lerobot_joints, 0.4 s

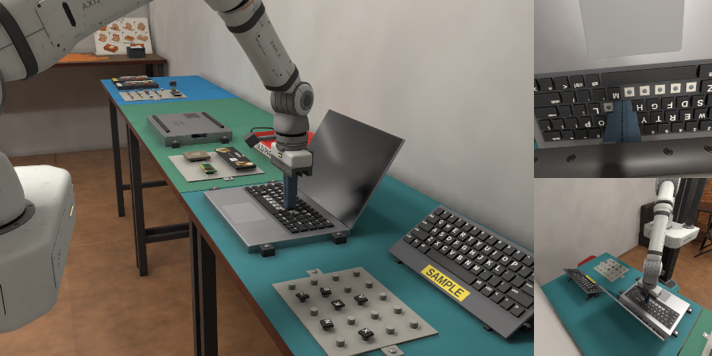R joints -35 61 80 0 40 27, 579 359 835, 0 -1 -100, -14 99 -1, 0. Torso joints 584. Base. Camera 275 -680 1256, 22 92 -32, 97 -23 1
{"j1.pos": -34.8, "j2.pos": 60.6, "j3.pos": 79.5, "j4.pos": -0.3, "j5.pos": 40.2, "j6.pos": 26.8, "grip.pos": 0, "t1.pos": 583.5, "forward.pos": 0.0, "left.pos": 0.0, "turn_left.pos": 0.0}

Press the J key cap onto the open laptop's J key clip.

{"j1.pos": -34.4, "j2.pos": 59.3, "j3.pos": 81.3, "j4.pos": -0.3, "j5.pos": 39.6, "j6.pos": 24.9, "grip.pos": 24, "t1.pos": 582.7, "forward.pos": 0.2, "left.pos": 0.0, "turn_left.pos": 0.0}
